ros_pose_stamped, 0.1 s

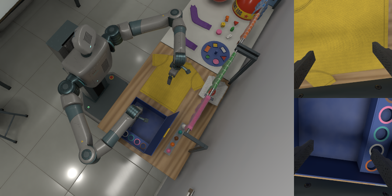R 502 -145 155, 0 0 -100, 0 -100 0, 128. L 555 277 198, 0 0 -100, 0 -100 0, 128. Base. Camera 711 -343 1586, -15 26 -95, 83 55 1
right_pose: {position: {x: 0.5018, y: -0.1452, z: 0.1549}, orientation: {x: 1.000, y: 0.000, z: -0.001, w: 0.001}}
right_gripper: {position: 0.1280}
left_pose: {position: {x: 0.5554, y: 0.2774, z: 0.1984}, orientation: {x: 1.000, y: 0.000, z: -0.001, w: 0.000}}
left_gripper: {position: 0.1280}
base: {forward: 0.0000, left: 0.0000, turn_left: 0.000}

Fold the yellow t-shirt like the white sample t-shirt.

right_pose: {position: {x: 0.5018, y: -0.1450, z: 0.1548}, orientation: {x: 1.000, y: -0.001, z: -0.001, w: 0.000}}
left_pose: {position: {x: 0.5564, y: 0.2845, z: 0.2033}, orientation: {x: 1.000, y: 0.000, z: 0.018, w: 0.002}}
